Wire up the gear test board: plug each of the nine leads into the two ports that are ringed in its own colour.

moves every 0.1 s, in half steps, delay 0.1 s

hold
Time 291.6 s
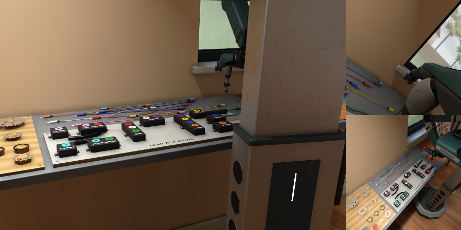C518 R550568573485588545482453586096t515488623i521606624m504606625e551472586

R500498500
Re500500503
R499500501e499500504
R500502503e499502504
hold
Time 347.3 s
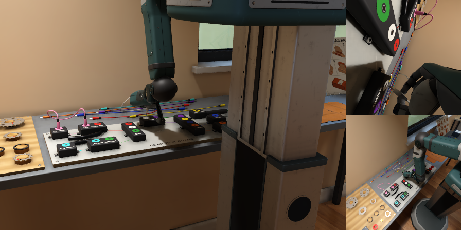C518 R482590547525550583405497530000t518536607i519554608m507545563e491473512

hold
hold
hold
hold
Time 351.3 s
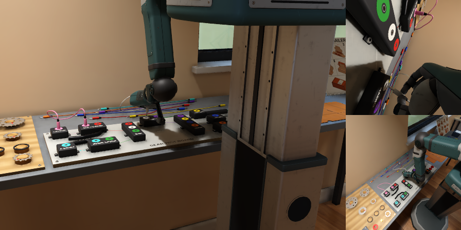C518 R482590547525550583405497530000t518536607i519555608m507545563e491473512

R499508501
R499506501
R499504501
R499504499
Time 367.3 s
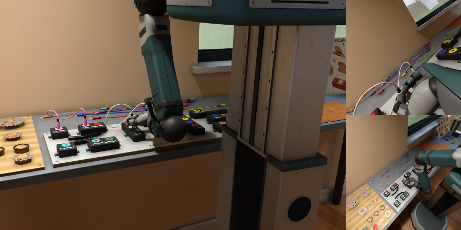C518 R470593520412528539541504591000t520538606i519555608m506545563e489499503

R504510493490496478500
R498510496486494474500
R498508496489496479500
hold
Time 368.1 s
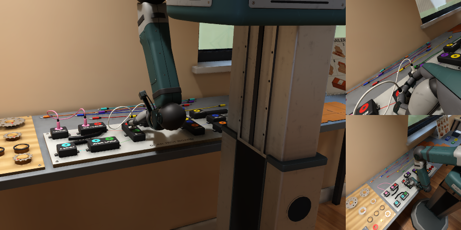C518 R470595519419550531537502593000t519537606i518556609m506545563e487490506

R497490500488464423500t500498500i500502500
R499482501487456421500t500496500i500504500
R496478504488458436500t500496501i500504499
R496482502489466455500
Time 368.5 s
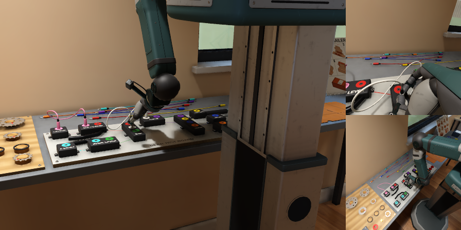C518 R471594519450586507509497600003t519534606i518559609m506545563e485467510

R497488500493480475500t500499500i500503500m500500502
Rt498505499i500494499m500499512
Ri500494499
hold
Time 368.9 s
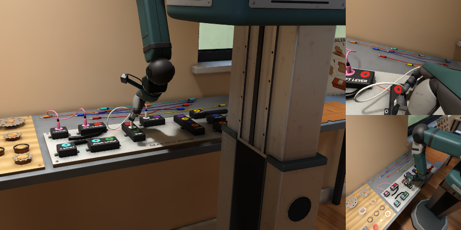C518 R471593519460591500500500600000t518536606i518557608m506543572e485460509

Ri501495499
Rt500501498i501496497m499500500
Rt501510493i502488492m500500497
Rt503518488i504482487
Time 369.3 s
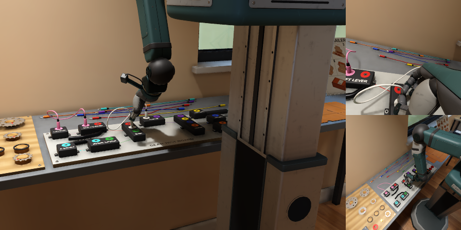C518 R471593519459591500500500600000t518536606i520555608m506544574e485461509

Rt503520487i503481486m500500497
R500500500t503521487i501480486m500500497
R503504500t503521486i503479485m500500497
R504510501500502500500t504521486i504481486m500500497
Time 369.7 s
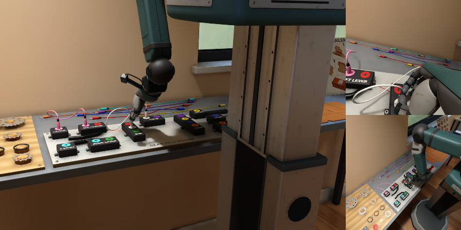C518 R471592519459591500500500600000t517536606i519554607m506544570e485460509

R503514500m500500497
R501518499
R501522499m500500497
R501524499
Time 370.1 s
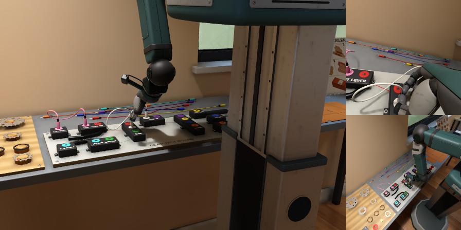C518 R471594519459591501501500600000t518536606i519554607m506544566e485462510

R500524497i504480486m500500497
R498526496
R500526497
R500524497i504480487m500501499
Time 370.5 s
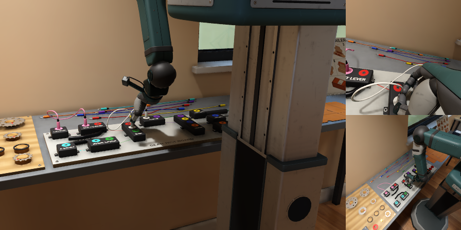C518 R472594519459591501501499600000t519536605i519554606m506544564e485463510

R499516499
R497510500t501517491i503485491
R497506500t500506497i501494497
R500504500t500499500i500501500m500499501
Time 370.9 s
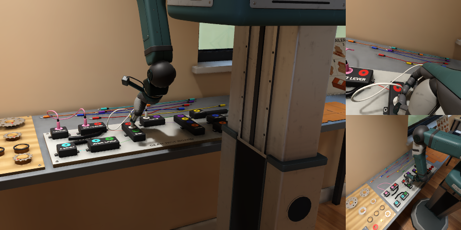C518 R472594519459591500501500600000t519536605i519554606m506545563e485462510

R511502499500504500500t500496500i500503500
R525498498500506500500
R523496499t500498500i499505500m500500502
R510498501500502500500t499500501i499504501m500500506
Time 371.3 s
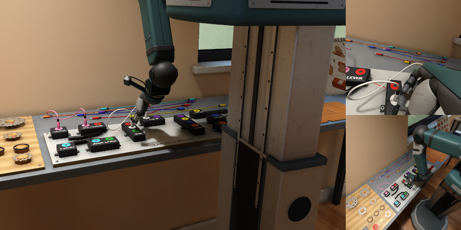C518 R475594519459591501504500600003t519533605i519556606m506544564e487463510

Rm500500506
Ri499502501m500500506
R503496500t499494501i499507501m500500505
R510478501500502500500t498484502i498518501m500499503
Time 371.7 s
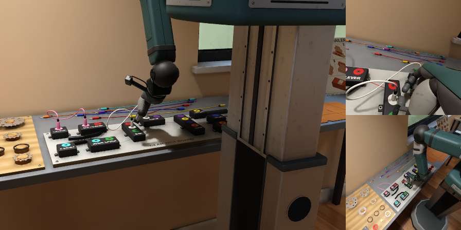C518 R475594519459591502504500600006t518532606i518562608m506543571e488462511

R514456505501502499500t498481510i497526514m500500502
R514438520504498496500t498480516i498521517m500500502
R511430539506494490500t500483515
R510438567514486481500i500505505
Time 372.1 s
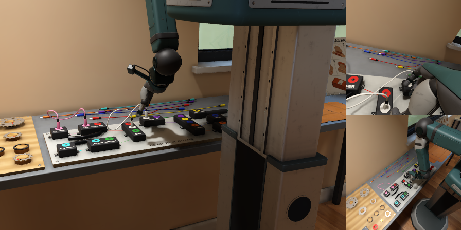C518 R478582523463593504503497600043t516508621i515589624m506543574e491450511

R510454591521476473500t500495503
R509474607525470466500
R510488613526468462500
R511498611526468462500
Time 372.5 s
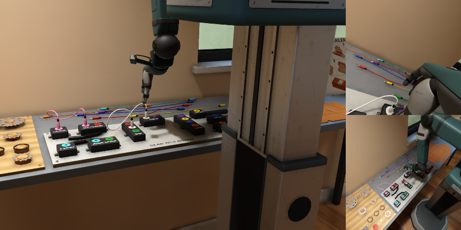C518 R480576545483597515481482597049t516504625i515591626m506543575e498442512

R512506610524468460500
R512524598522472463500
R511542584518478471500
R508558555513488482500
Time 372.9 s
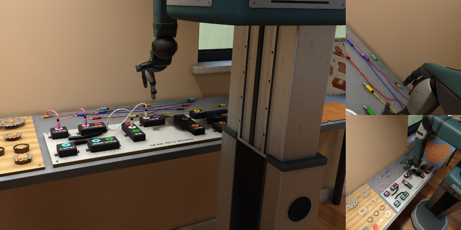C518 R483580566504596529457476587049t515503624i515591626m506543575e501449515

R505564531507494493500
R502560515503498497500
R502548510
R503526505
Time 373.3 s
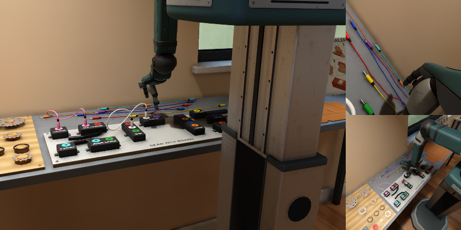C518 R484591571507595531453475585049t515503624i515591626m506543575e501460516

R501508501
hold
hold
R484512494500496500500
R472526489500494500500
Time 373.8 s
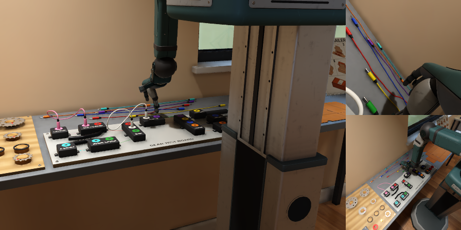C518 R484594571507595532454475585049t515503624i515591626m506543575e501464516

R475534489500494500500
R484532494
R489522506
R488510519
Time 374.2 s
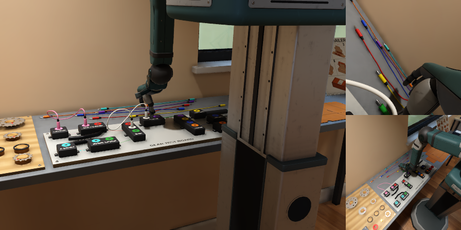C518 R479600570506595532451475583049t515503624i515591626m506543575e499471515

R487502526
R487500526500498500500
R489496525
R491488519
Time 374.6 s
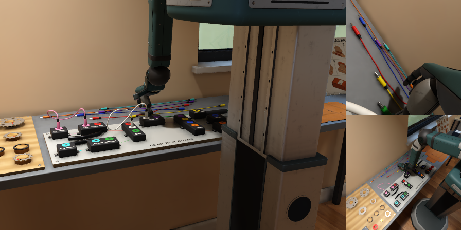C518 R477601575506595532450475583049t515503624i515591626m506543575e498472515

R496476507
R504468498499502501500t500501499i500497497
R529484494486510501500t501508493i501490485
R552506495472518502500t501512484i501488482
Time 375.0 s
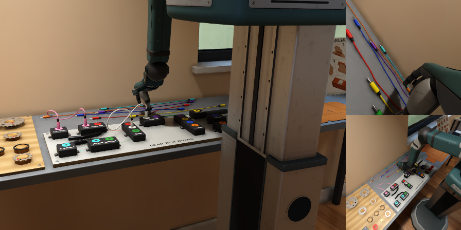C518 R477596576506595531451476584046t515504624i515588624m506543575e499467515

R561518498466522502500t500510484i501491486
R556518496469522502500t500508488i501491494
R544520496477516501500t500510495i501490499
R528522498486510501500t501509498i502488500
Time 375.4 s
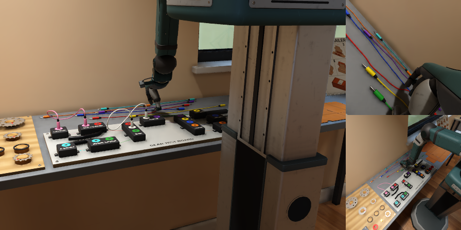C518 R487599575507599510463493593028t516516608i516576608m506543575e504465517

R516516500492506501500t501511499i500495500
Ri501495500
Ri500497500
Rt500498500i500499499
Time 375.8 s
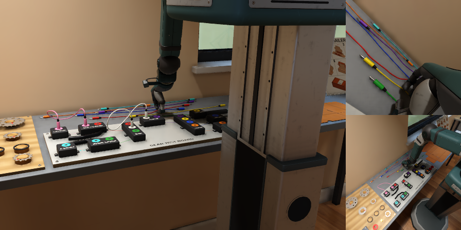C518 R491602574507600502468500595010t517529606i518565608m506543575e507467517

Rt500497499i501496498m500500499
Rt501500500i500499500m500501500
Rt500501499i500497499m500500499
Rt501506498i501495498m500500497
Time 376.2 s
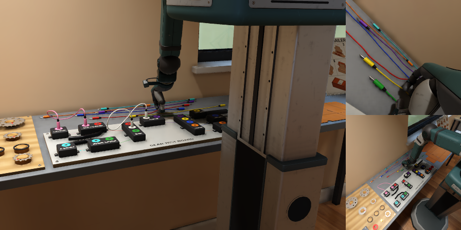C518 R491602574507600502468500595010t518528606i518562607m506543574e507467517

Rt500501500i500499500m499500500
Rt500504499i500497499m500500499
Rt499500502i499503502m500500502
Rt500500501
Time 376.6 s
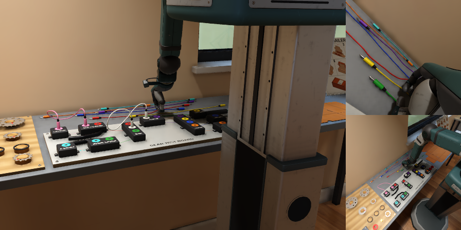C518 R491602574507600502468500595004t518532605i518560606m506543573e507467517

hold
hold
R480504490500496500500i500501500
R458510481500492500500
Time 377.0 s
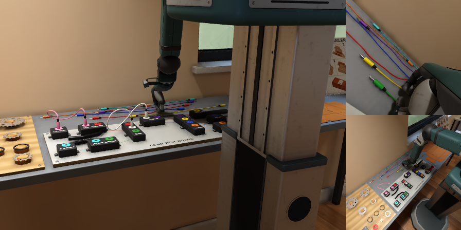C518 R491602574507600502468500595006t518532606i518562608m506543574e507467517

R450520478500490500500
R459524483499492501500
R475526489
R490522496t500505500i501495500
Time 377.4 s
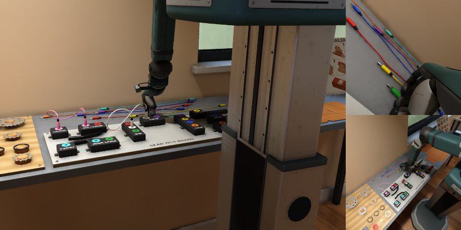C518 R482607570507600502462500593007t518532606i518563608m506543574e502470516

R497516497
hold
R500504497500500500500i500496500
Ri500496500
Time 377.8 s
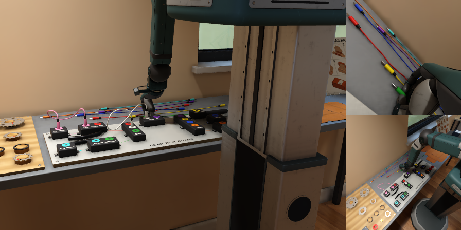C518 R481609570506600503462500593000t518536606i519558607m506543574e501473515

Rt500496500i499500500
Rt500501498i500497498m500500499
Rt501507496i502493496m500500497
R501502499t501511495i502490496
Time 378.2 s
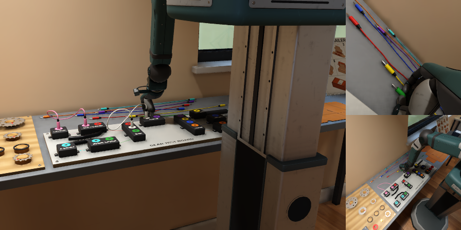C518 R481609570506600503462500593000t518536605i519556606m506543573e501473515

R501494499m500500497
R501488499m500500497
R500482500t501509496i501491495m500500497
R500476500i501490495m500500497
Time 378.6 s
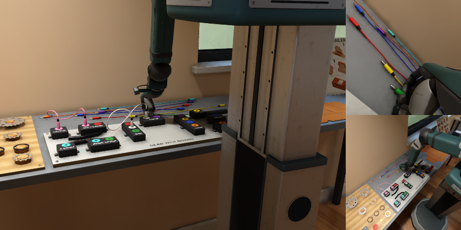C518 R482607570506600503462500593000t518537605i519556607m506543569e501471516

R497460497m500500497
R490440496500498500500
R481420494500496500500m500500497
R473408492500494500500
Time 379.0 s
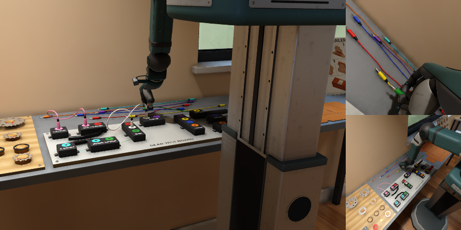C518 R480598569506600503462500592000t518537606i519555608m506543566e500463516

R461404487500492500500
R448408481499488499500i502491494m500501498
R427428473499484499500
R409452467499482499500
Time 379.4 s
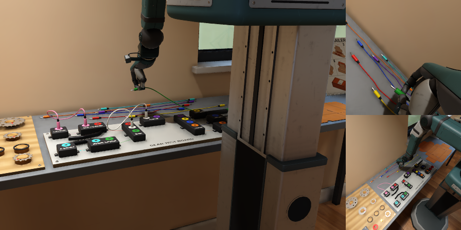C518 R469577565506600504453500588000t518537606i519555608m506544563e494442511

R396474464500480500500
R389488463500478500500
R385494458500476500500
R385494458500478500500
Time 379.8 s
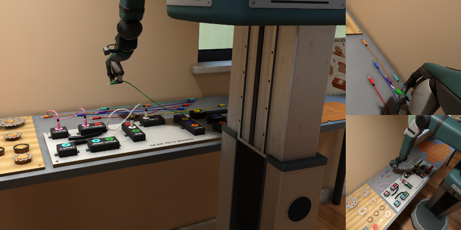C518 R447573557506600504440500580000t518537606i519555608m506544563e483439504

R384494456500478500500
R385496458500478500500
R384496459500480500500
R385496458499480501500
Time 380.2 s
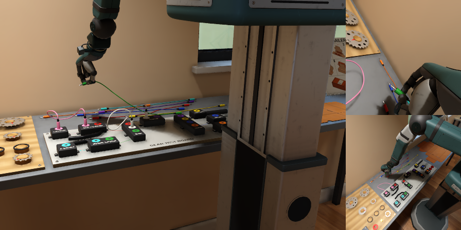C518 R423572549505600505428500569000t518537606i519555608m506544563e472442497

R385498455499480501500
R388498455501480501500
R403498449506476500500
R431498442513472501500
